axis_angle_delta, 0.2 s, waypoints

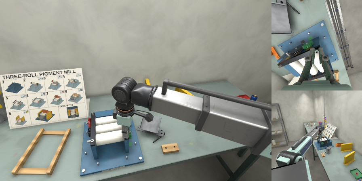R 614 -411 143, 1 0 -100, 41 91 0, 12. Base. Camera 666 -21 648, -19 -79 -58, -98 22 1

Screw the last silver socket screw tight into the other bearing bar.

position: 0.0 0.0 0.1; rotation: 0.00 0.00 1.00 23.5; gripper: 2.1
base: 0.0 0.0 0.0
